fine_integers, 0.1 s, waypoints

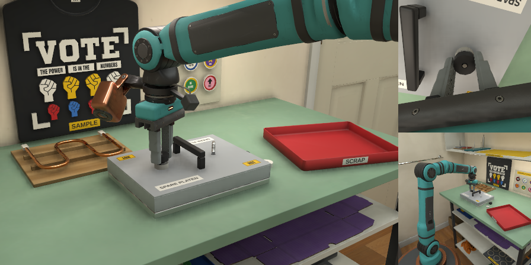R 678 177 75, 0 0 -100, -44 90 0, 29. Camera -69 590 432, 78 -53 -34, -56 -83 2
67816,17661,7516,7054,-30602,40,2875

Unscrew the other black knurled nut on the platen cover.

67918,17781,7467,16513,-26710,40,0
